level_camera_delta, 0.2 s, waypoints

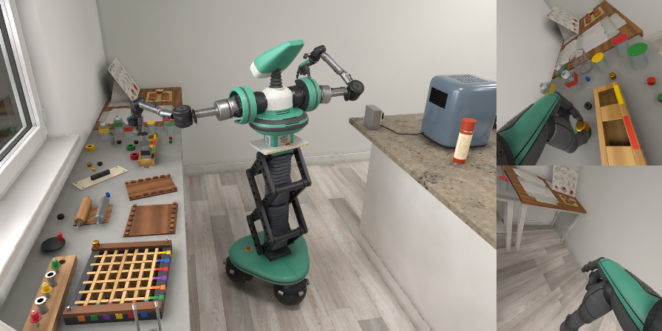R 354 631 2525, -1 100 0, -62 -1 79, 72, tips 15 -12 123, 15 105 124, 7 44 75, -10 40 66, -21 39 60. L -649 842 2166, 0 100 -1, 53 -1 -85, 10, tips 15 -29 124, 15 -63 126, 7 -45 63, -10 -42 56, -22 -42 51. Base. Camera 962, 0 44 90, 100 1 0

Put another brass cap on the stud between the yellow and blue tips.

R500500501500500500499t500500500i500500501m500500500r500500500l500499501 L485501481500516501490t500492498i501509498m500500500r500500500l500500500 B500500500
